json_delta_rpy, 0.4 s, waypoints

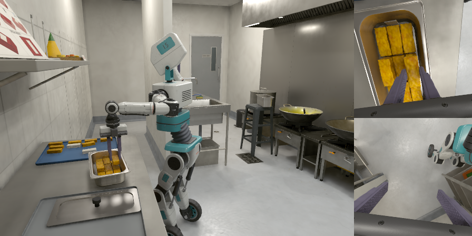R 233 -452 423, 0 0 -100, 0 100 0, 128. L 45 675 82, 0 0 -100, -69 -72 0, 32. Base. Camera -719 1567 555, 41 -88 -23, -91 -42 -1

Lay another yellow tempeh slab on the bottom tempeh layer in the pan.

{"left": {"position": {"x": 0.7, "y": 0.2, "z": -22.5}, "grip": 0.28}, "base": {"forward": 0.1, "left": 0.1, "turn_left": 0.0}}
